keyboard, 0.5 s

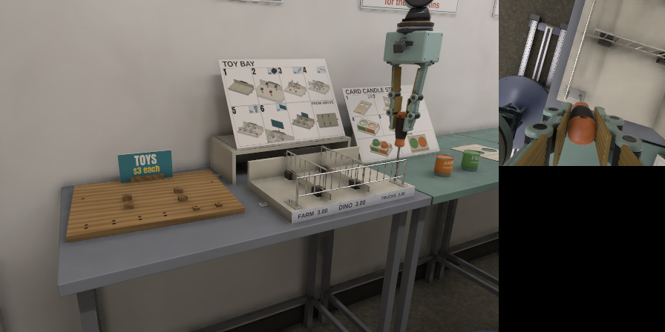R 436 197 1022, 0 100 0, -57 0 82, 31. Base. Camera 411, 0 31 95, 100 0 0

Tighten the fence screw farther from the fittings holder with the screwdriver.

> d3 w2 e45 x9
